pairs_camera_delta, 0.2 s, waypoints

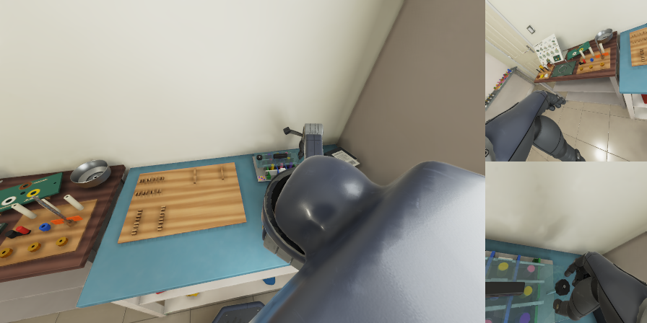R 304 -44 906, 0 72 69, 39 -64 66, 29, tips 15 16 125, 15 79 126, 6 43 77, -10 40 66, -21 39 60. L -497 363 83, 0 72 70, 79 43 -45, 96, tips 15 12 123, 21 -106 124, 4 -106 125, -13 -107 122, -28 -104 102. Base. Head -52 44. Camera 692, 0 -72 -70

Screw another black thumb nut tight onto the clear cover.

R: position x=+0 y=+0 z=+0 grip=+49 thumb thumb_x=+0 thumb_y=-25 thumb_z=-1 index index_x=+7 index_y=+25 index_z=-1 middle middle_x=-1 middle_y=+44 middle_z=+47 ring ring_x=+0 ring_y=+0 ring_z=+0 little little_x=+1 little_y=+0 little_z=-1 | L: position x=+0 y=+0 z=+0 rotation rx=+0.1 ry=+0.0 rz=+0.0 | base forward=+0 left=+0 turn_left=+0.0
